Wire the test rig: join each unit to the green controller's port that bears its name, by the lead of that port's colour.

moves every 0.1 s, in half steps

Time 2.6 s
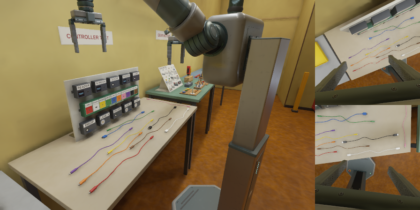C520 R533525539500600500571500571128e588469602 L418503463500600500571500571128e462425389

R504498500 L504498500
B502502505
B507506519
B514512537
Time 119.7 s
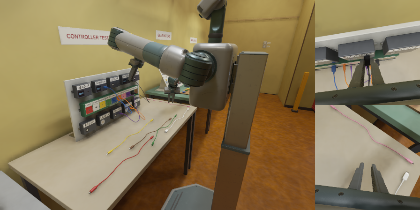C520 R531617598499587550600500502023e587522616 L447559565459588522548501587017e452488469

L493498499
L498498496
L502498495
L502498495
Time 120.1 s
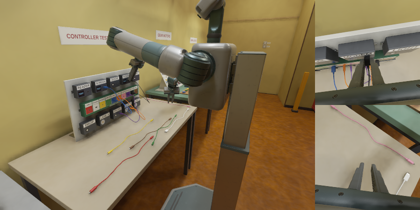C520 R530617599499587550600500502023e587522616 L447559565457587523548501588017e452487468

hold
hold
hold
hold
L502498495500500500513
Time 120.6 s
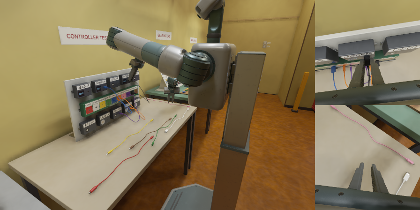C520 R530617598499587550600500502023e587522616 L447559565456587524548500588017e452487468

hold
hold
hold
L504496498
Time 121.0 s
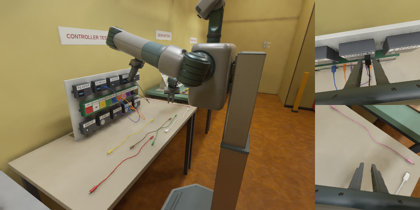C520 R530617598499587550600500502023e587522616 L447559564457587523548500588030e452487468

R501498497 L509490495
R502498495500502500500 L515480490
R502498492500506500500 L530464477501496502500
R505498488500510500500 L545454462501492502500
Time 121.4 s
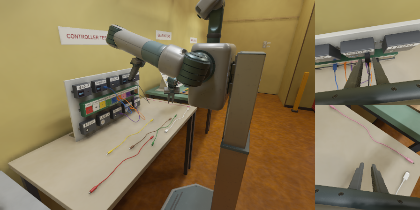C520 R531617598500587549600500501023e587522616 L451555562456587523547500588030e452485467

R507498485500516500500 L560460440500482500500
R509498479500520500500 L564480417500472500500
R510498476502520499500 L560516397500460500500
R510498472502520499500 L550550384500452500500
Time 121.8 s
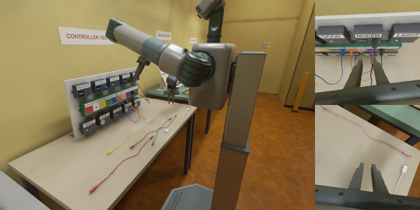C520 R532617595505587549599500490023e583523616 L461554549452586516532500595030e453479465

R511498471502518499500 L542574377500448500500
R511500469501518502500 L539586376499446498500e490530503
R511500466501516502500 L540590373499444498500e489538506
R512500464500514500500 L541590375499444498493e490542508
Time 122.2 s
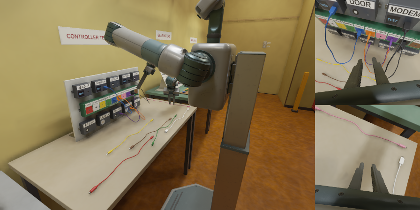C520 R534617590510587549598500480023e579525615 L467568528450587501501499600027e451483464

R511500462500512500500 L543590374500444500500
R510500460500512500500 L543590374500444500500
R511500458500512500500 L544588376500444500500
R509502454500512500500 L546588375497442499500
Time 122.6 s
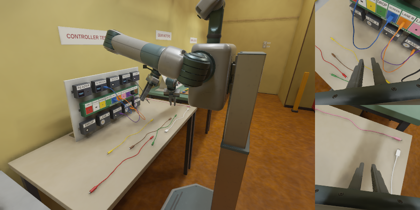C520 R535618584513587548596500474023e573528614 L473582510451587487473499596023e449491465

R512504450500510500500 L546588377497442499500
R511506449500510500500 L547590378499442498500
R510506447500510500500 L547590378500444500500
R510508444500510500500e449522482 L547592381500444500500
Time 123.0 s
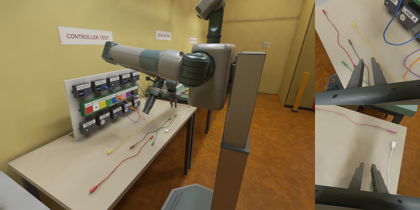C520 R537619575516587547594500467023e567532613 L482599487460587470439499579023e445504465

R510510444500508500500 L548592383500444500500
R512512443502508499500 L549594385500444500500
R510514442500508500500e441522475 L548590387500446500500
R509514445500508500500e436510475 L545584395499448498500e479586452
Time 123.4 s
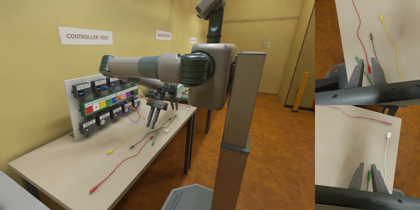C520 R538621566518587547593501462023e557537609 L490615468471587459417499556023e442520460

R507512455500506500500e447506479 L538568415499458498500
R507508467 L528548439500470500500
R505504479 L518528465500482500500
R504502491500502500500
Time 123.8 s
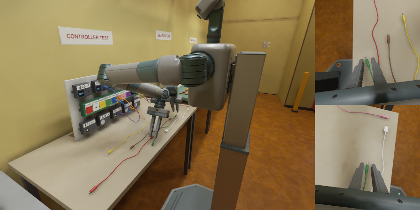C520 R539623561519587546592501460023e550538606 L494623459479586454409499541023e440530455

R503500496 L503502494
hold
hold
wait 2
R501504497 L501506497500494500500
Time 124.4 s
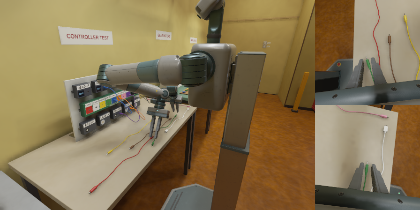C520 R539623561520587546592500460023e550538606 L494623458480586454408500540023e439530454

R501514497 L501514497500486500500
R501528497499498498500 L501528497502476499500
R501538497 L499538498502472499500
R501540497 L499540498502476499500
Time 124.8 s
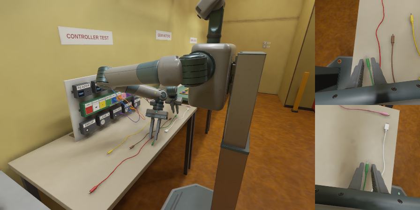C520 R539626560520587546592500460023e550541605 L494626458484587453405500532023e438534451

R500536496500498500500 L501538497500484500500
R500526496 L502528499
R501516497 L502518499
hold
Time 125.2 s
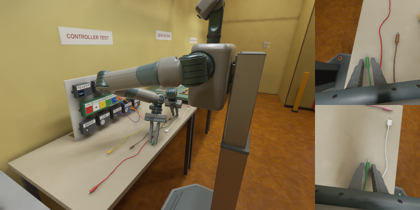C520 R539633560520587546592500461023e550544604 L494633458489586451403500523023e438538449

hold
hold
R501498497
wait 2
R501498497500500500477 L501498497500498500477
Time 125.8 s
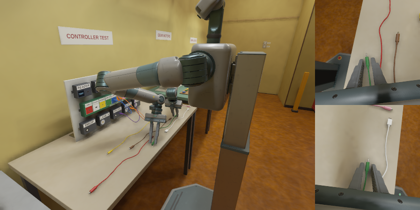C520 R539633560520587546592500461023e550544604 L494633458489587451403500523022e438538449

hold
hold
hold
R499492498 L501494497500502500500
R498482496 L498486496500504500500
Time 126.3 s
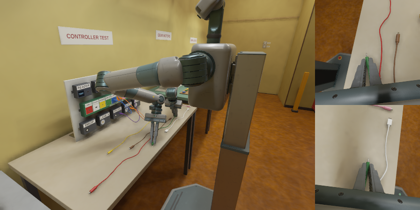C520 R539633560520587546592499461009e550544604 L494633458489586451403500522010e438538449

R487464493500496500500 L491466496500514500500
R472440486500490500500 L476444493500526500500
R447418474500480500500e439440483 L455422488500542500500
R425400463500472500500e405404468 L431410483500556500500e480398484
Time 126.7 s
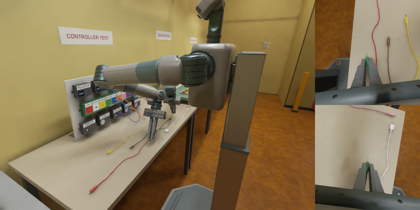C520 R533623558516587547595500468009e546539604 L489623458481587454408500539010e437531449

R409394454502464499500e387382457 L408408477500566500500e475388466
R399392448502458499500e387366443 L393414474500570500500e476384443
R397398445500452500500e403374439 L382424476501572502500e482424455
R396402443500450500500 L378436480499572503500e472396403
